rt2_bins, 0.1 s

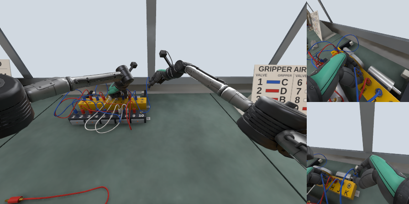R 767 -12 150, 1 69 -72, 100 0 0, 3, tips 16 32 124, 17 56 126, 7 45 63, -10 43 56, -22 42 51. L 746 150 83, 33 -15 -93, -43 -90 0, 13, tips 15 -27 124, 15 -67 126, 6 -44 75, -10 -40 66, -22 -39 60. Base. Camera 191 -5 430, 82 -4 -58, -4 -100 1

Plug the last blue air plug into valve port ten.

0 128 128 128 128 128 128 255 128 128 128 128 128 128 128 128 128 128 128 128 128 128 128 128 128 128 128 128 128 221 128 128 128 128 128 128 128 128 128 128 128 128 128 128 128 128 128 128
